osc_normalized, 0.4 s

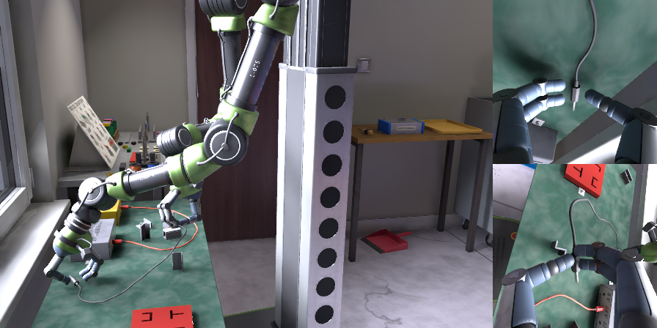R 303 63 120, 37 49 -79, 86 13 49, 2, tips 0 -10 126, 12 8 130, -12 11 131. L 561 69 11, 2 -9 -100, 95 33 -1, 26, tips 0 22 129, 12 -21 131, -12 -21 130. Base. Camera 498 1211 610, -31 -91 -26, -95 32 0

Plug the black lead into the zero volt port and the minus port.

[0.000, 0.000, 0.000, 0.000, 0.000, 0.000, 1.00, 0.000, 0.000, 0.000, 0.000, 0.000, 0.000, 0.000, 0.000, 0.000, 0.001, 0.000, -0.033, 0.001, -0.009, -0.001, 0.59, 0.000, 0.000, 0.000, 0.000, 0.000, 0.000, 0.000, 0.000, 0.000, 0.000, 0.000, 0.000]
